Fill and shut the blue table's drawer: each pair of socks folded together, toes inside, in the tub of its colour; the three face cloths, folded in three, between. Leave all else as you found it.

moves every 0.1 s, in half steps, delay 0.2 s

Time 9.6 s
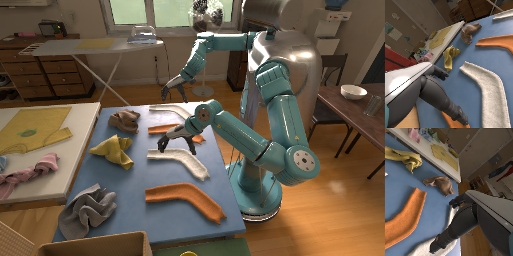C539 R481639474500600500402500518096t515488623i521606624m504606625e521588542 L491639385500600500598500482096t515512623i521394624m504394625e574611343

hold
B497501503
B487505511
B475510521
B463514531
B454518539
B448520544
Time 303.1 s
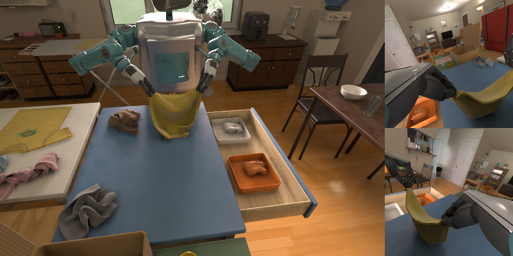C539 R459611445549587510546484413000t512541625i521548625m503551626e366601496 L511611453455586478484517597000t514459625i521454624m505447626e582607528

R508448458502526484500 L524446458496502498500
R507448455500526485500 L523446455496502498500
R507450455500524485500 L523448455496500498500e489462480
R505462465501518487500 L518460466497500497500
R504476480501512492500 L510474480
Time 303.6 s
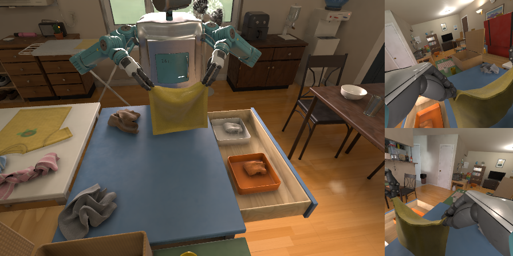C539 R462597433562578498523480405000t512541625i521548625m503551626e370598493 L517597441455586476485519597000t514459625i521454624m505447626e579599523

R502488490 L504488491498500499500
hold
hold
hold
hold
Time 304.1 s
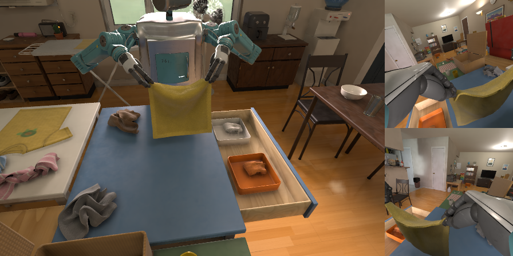C539 R463592429566575494515479403000t512541625i521547624m503551626e373597491 L519592437456586475485521597000t514459625i521454624m505447626e578594520

hold
hold
hold
hold
hold
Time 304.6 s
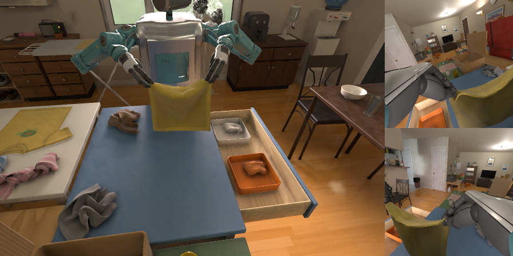C539 R463592429566575494515479403000t512541625i521547624m503551626e373597491 L519592437456586475485521597000t514459625i521454624m505447626e578595520

Rt509541477
hold
hold
hold
hold
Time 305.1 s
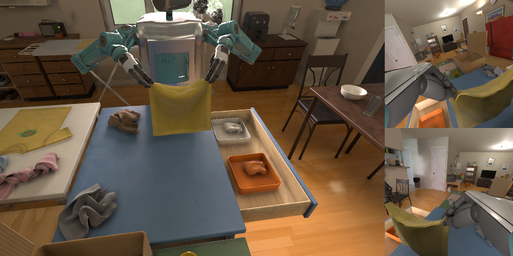C539 R463592429566575494515479403000t512542625i521547624m502551626e373597491 L519592437456586475485521597000t514459625i521454624m505447626e578595520

hold
hold
hold
hold
hold
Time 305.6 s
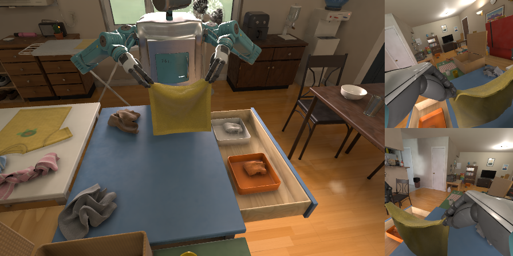C539 R463592429566575494515479403000t512542625i521547624m502551626e373597491 L519592437456586475485521597000t514459625i521454624m505447626e578595520

hold
hold
hold
hold
hold
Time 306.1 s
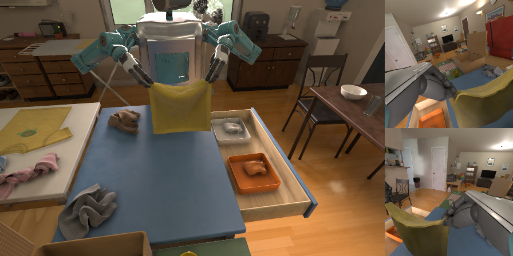C539 R463592429566575494515479403000t512542625i521547624m502551626e373597491 L519592437456586475485521597000t514459625i521454624m505447626e578595520

hold
hold
hold
hold
hold
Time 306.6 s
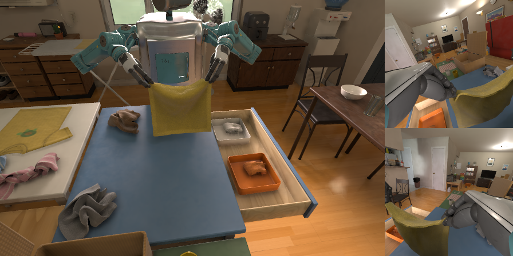C539 R463592429566575494515479403000t512542625i521547624m502551626e373597491 L519592437456586475485521597000t514459625i521454624m505447626e578595520

hold
hold
hold
hold
hold
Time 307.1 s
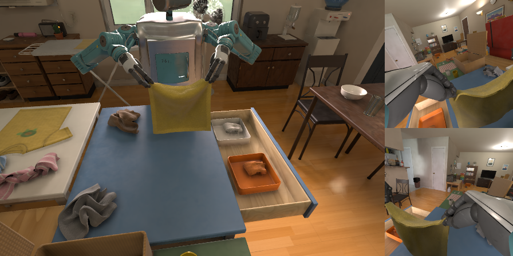C539 R463592429566575494515479403000t512542625i521547624m502551626e373597491 L519592437456586475485521597000t514459625i521454624m505447626e578595520

hold
hold
hold
hold
hold
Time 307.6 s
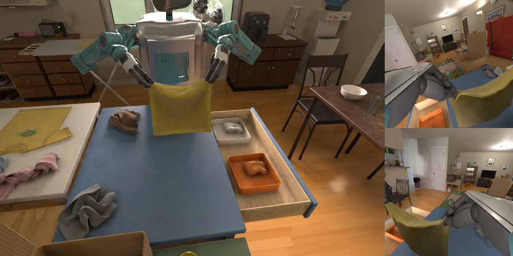C539 R463592429566575494515479403000t512542625i521547624m502551626e373597491 L519592437456586475485521597000t514459625i521454624m505447626e578595520

hold
hold
hold
hold
hold
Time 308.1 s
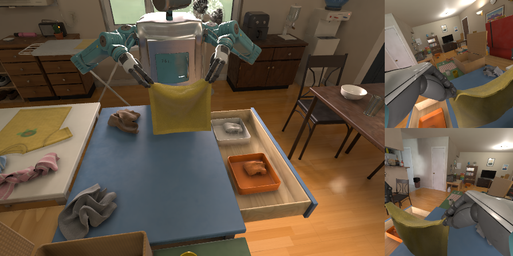C539 R463592429566575494515479403000t512542625i521547624m502551626e373597491 L519592437456586475485521597000t514459625i521454624m505447626e578595520

hold
hold
B500501500
B500506500
B500516500
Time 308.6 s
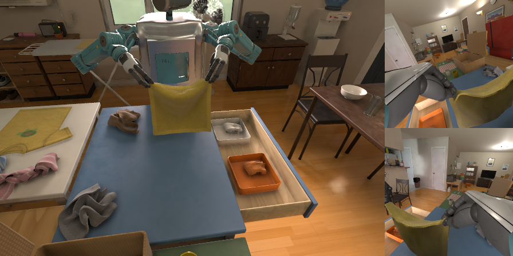C539 R463592429566575494515479403000t512542625i521547624m502551626e373597491 L519592437456586475485521597000t514459625i521454624m505447626e578595520

B501527500
B502538500
B502547500
B502554500
B502559500
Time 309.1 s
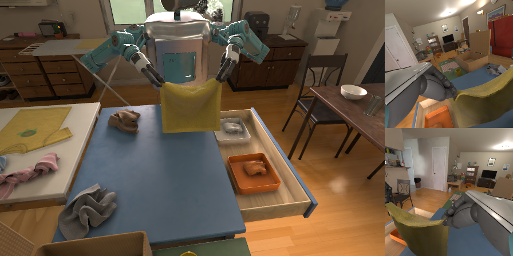C539 R476592431566575494515479403000t512542625i521547624m502551626e384597492 L533592439457586475485521597000t514459625i521454624m505447626e589595522

B502562500
B502564500
B502563500
B502560500
B502556500
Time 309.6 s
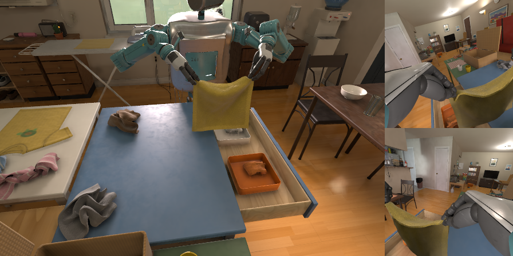C539 R510592436566575494515479403000t512542625i521547624m502551626e417597497 L567592445456586475485521597000t514459625i521454624m505447626e622595527

B502550500
B502541500
B501532500
B500522500
B500511500
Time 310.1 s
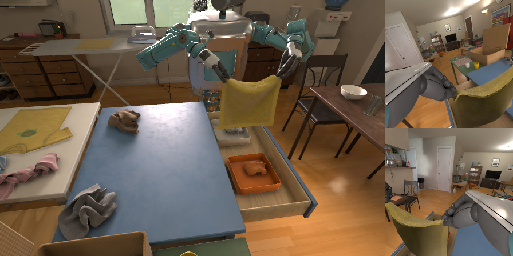C539 R539592440566575494515479403000t512542625i521547624m502551626e447597502 L595592449456586474485521597000t514459625i521454624m505447626e651595531

hold
hold
hold
hold
hold
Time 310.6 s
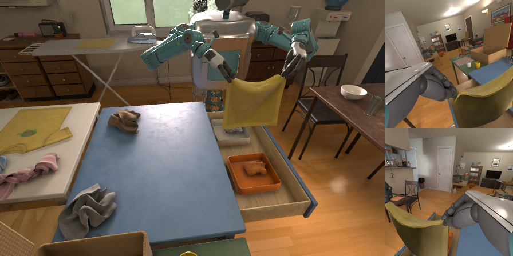C539 R542592441566575494515479403000t512542625i521547624m502551626e453597503 L598592449456586475485521597000t514459625i521454624m505447626e657595532

hold
hold
hold
hold
hold
